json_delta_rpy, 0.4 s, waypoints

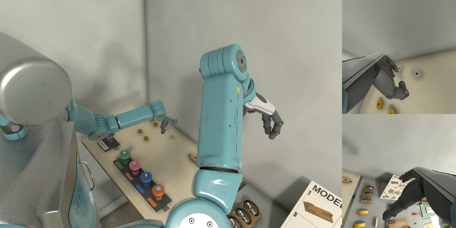R 552 -30 1295, 0 0 -100, 100 0 0, 96, tips 15 -12 123, 21 106 124, 4 106 125. L 469 552 850, -1 -1 -100, -41 -91 1, 20, tips 17 -22 107, 17 -72 108, 7 -43 74. Base. Camera 261 -415 1670, 19 79 -59, 98 -22 3

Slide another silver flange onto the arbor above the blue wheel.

{"right": {"position": {"x": 0.0, "y": 0.0, "z": -0.1}}, "left": {"position": {"x": 17.0, "y": 60.9, "z": -26.1}, "rotation": {"roll": 0.2, "pitch": -0.1, "yaw": 13.4}, "thumb": {"thumb_x": -0.2, "thumb_y": 0.3, "thumb_z": 0.0}, "index": {"index_x": -0.3, "index_y": -0.3, "index_z": -0.2}, "middle": {"middle_x": 0.0, "middle_y": 0.0, "middle_z": -0.3}}, "base": {"forward": 0.1, "left": 0.0, "turn_left": 0.0}}
